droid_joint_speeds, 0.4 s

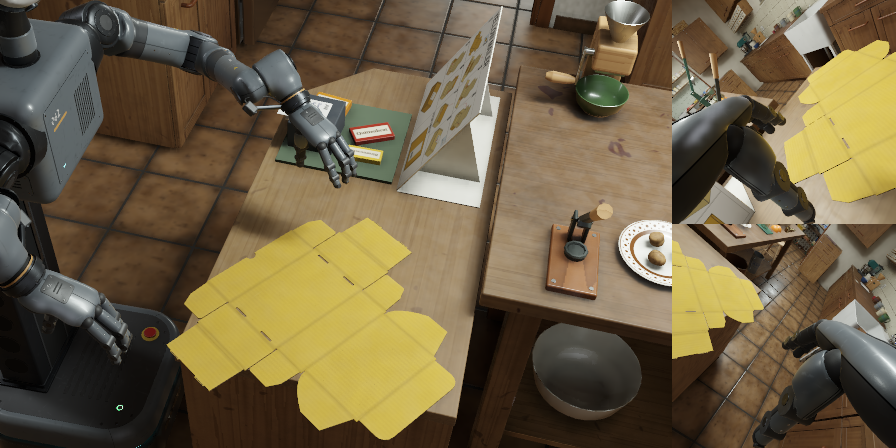R joints -25 64 67 130 88 -99 12, 349 -496 1105, 0 0 -100, 100 0 0, 96, tips 17 -13 122, 29 106 123, 6 107 125, -18 107 121. L joints 33 47 -30 120 44 -67 24, 598 100 956, 18 -12 -98, -82 52 -22, 96, tips 17 13 122, 29 -106 123, 6 -107 125, -18 -107 121. Torso joints 595. Base. Camera 819 -1225 2179, -9 69 -72, 98 18 4

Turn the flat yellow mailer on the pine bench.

[0.00, 0.00, -0.01, 0.00, 0.00, 0.01, 0.00, 0.00, 0.000, 0.000, 0.000, 0.000, 0.000, 0.000, 0.000, 0.000, 0.000, 0.000, 0.000, 0.000, -0.01, 0.01, 0.01, 0.01, 0.01, 0.00, -0.01, 0.00, 0.000, 0.000, 0.000, 0.000, 0.000, 0.000, 0.000, 0.000, 0.000, 0.000, 0.000, 0.000, 0.000, 0.002, 0.000, -0.087]
